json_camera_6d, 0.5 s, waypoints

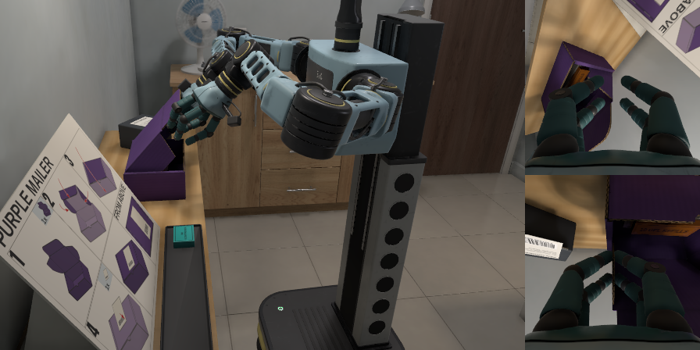R -256 -139 1228, -73 66 18, 20 45 -87, 0, tips 19 -5 131, 19 8 131, -19 7 131, -19 -6 130. L -179 -96 1000, -72 65 24, -48 -22 -85, 21, tips 19 19 131, 19 -19 131, -19 -19 131, -19 19 131. Base. Camera 535, 4 -90 -43
{"right": {"position": [-0.256, -0.139, 1.228], "rotation": [0.651, 0.601, 0.463, 0.199, 0.453, -0.869], "gripper": 0.000, "thumb": [0.019, -0.005, 0.131], "index": [0.019, 0.008, 0.131], "middle": [-0.019, 0.007, 0.131], "ring": [-0.019, -0.006, 0.130]}, "left": {"position": [-0.179, -0.096, 1.000], "rotation": [0.499, 0.731, -0.466, -0.477, -0.217, -0.852], "gripper": 0.021, "thumb": [0.019, 0.019, 0.131], "index": [0.019, -0.019, 0.131], "middle": [-0.019, -0.019, 0.131], "ring": [-0.019, 0.019, 0.131]}, "base": [0.000, 0.000, 0.000]}

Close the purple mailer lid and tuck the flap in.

{"right": {"position": [-0.257, -0.140, 1.228], "rotation": [0.656, 0.599, 0.458, 0.196, 0.451, -0.871], "gripper": 0.000, "thumb": [0.019, 0.007, 0.125], "index": [0.019, -0.011, 0.120], "middle": [-0.019, -0.011, 0.120], "ring": [-0.019, 0.009, 0.122]}, "left": {"position": [-0.187, -0.122, 0.993], "rotation": [0.158, 0.489, -0.858, -0.700, -0.557, -0.447], "gripper": 0.013, "thumb": [0.019, 0.014, 0.130], "index": [0.019, -0.011, 0.129], "middle": [-0.019, -0.010, 0.129], "ring": [-0.019, 0.011, 0.129]}, "base": [0.000, 0.000, 0.000]}
